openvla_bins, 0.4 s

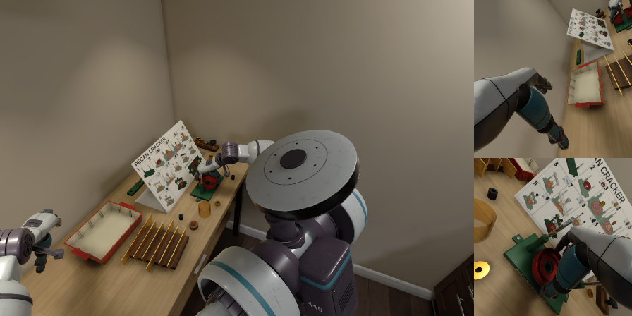R -156 117 1373, -3 61 79, -99 -11 5, 63, tips 22 2 154, 22 115 155, 8 55 79. L -581 263 787, -34 67 66, 17 73 -66, 119, tips 21 14 152, 30 -130 154, 6 -130 154. Base. Camera 1011, 6 -78 -63

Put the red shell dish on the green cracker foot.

128 132 132 128 128 128 103 128 128 128 128 128 128 128 128 128 128 128 128 128 128 128 255 128 128 128 128 128 128 128 128 128 128 128 128
